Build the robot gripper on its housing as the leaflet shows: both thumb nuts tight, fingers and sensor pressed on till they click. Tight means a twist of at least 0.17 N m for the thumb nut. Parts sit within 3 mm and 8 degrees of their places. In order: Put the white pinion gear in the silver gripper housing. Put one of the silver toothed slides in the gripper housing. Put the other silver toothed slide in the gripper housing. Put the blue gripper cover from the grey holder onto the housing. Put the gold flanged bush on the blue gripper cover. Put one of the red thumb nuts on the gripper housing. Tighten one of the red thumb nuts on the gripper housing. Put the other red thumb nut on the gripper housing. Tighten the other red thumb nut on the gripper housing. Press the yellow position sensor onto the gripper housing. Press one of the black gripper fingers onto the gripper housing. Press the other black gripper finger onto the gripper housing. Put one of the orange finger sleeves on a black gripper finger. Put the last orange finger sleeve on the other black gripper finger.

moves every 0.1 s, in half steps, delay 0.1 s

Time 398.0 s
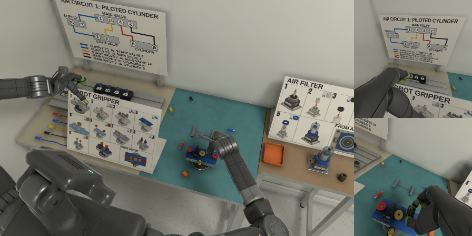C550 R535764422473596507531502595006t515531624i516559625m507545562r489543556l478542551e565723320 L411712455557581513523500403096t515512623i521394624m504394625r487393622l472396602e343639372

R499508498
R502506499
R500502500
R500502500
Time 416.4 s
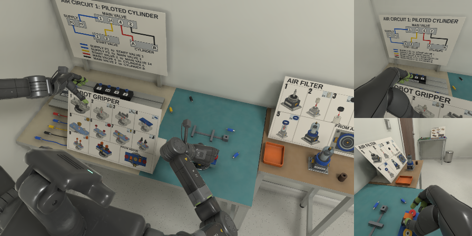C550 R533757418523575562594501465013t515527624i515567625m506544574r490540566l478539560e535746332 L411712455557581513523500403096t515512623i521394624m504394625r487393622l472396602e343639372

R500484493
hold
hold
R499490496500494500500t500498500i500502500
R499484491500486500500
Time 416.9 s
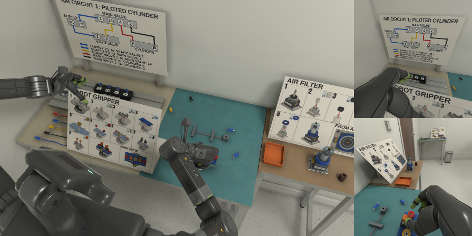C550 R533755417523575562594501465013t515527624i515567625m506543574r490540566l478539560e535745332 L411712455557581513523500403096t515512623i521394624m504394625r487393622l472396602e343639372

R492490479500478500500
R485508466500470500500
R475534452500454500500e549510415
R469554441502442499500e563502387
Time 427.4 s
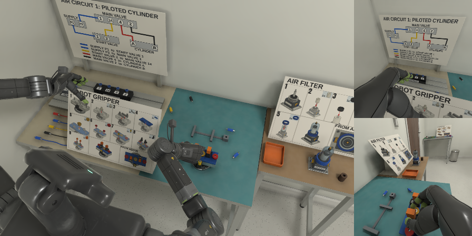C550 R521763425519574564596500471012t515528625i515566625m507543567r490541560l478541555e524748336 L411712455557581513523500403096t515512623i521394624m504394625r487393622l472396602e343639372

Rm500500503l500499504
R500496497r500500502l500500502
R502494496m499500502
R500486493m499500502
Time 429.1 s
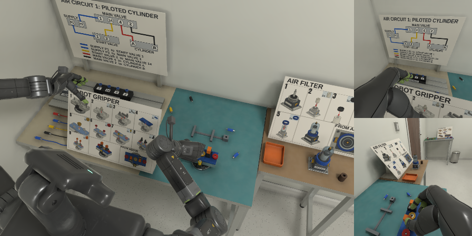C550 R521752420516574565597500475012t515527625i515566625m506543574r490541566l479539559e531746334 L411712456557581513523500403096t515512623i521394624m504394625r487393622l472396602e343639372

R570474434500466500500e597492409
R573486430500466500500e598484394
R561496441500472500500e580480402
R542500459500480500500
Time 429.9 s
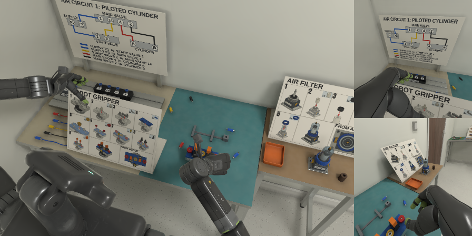C550 R538748404497574567600500504012t515527625i515566625m506543574r490541566l479539559e554742310 L411712455557581514523500403096t515512623i521394624m504394625r487393622l472396602e343639372

hold
hold
hold
hold
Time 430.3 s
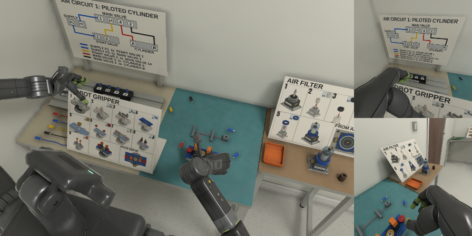C550 R538748405497574567600500504012t515527625i515566626m506543574r490541566l479539559e553742310 L411712455557581514523500403096t515512623i521394624m504394625r487393622l472396602e343639372

hold
hold
hold
hold
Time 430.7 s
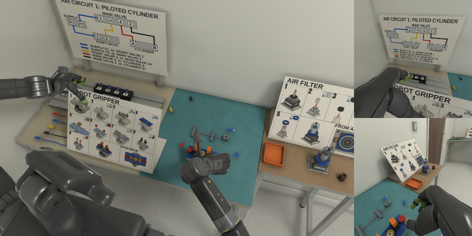C550 R538748405497574567600500504012t515527625i515566626m506543574r490541566l479539559e553742310 L411712455557581513523500403096t515512623i521394624m504394625r487393622l472396602e343639372

done
